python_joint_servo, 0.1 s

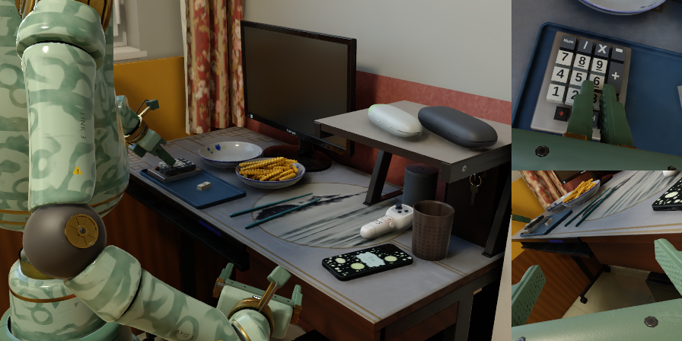R joints -13 37 -13 73 -57 75 -136, 317 -267 47, 50 86 -10, 82 -51 -27, 110. L joints 26 75 -86 118 -2 -64 -49, 328 394 52, 65 17 -74, 25 -97 -1, 8. Torso joints 387. Base. Camera -30 -1086 579, 36 87 -35, 92 -38 -1
right.servo_j([-0.219, 0.646, -0.221, 1.270, -0.994, 1.312, -2.372])
right.gripper.move(0.110)
left.servo_j([0.460, 1.304, -1.504, 2.060, -0.036, -1.122, -0.848])
left.gripper.move(0.008)
torso.move(0.387)
base.move(0.000, 0.000, 0.000)

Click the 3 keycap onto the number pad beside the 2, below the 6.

left.servo_j([0.462, 1.307, -1.504, 2.065, -0.033, -1.124, -0.855])
left.gripper.move(0.000)
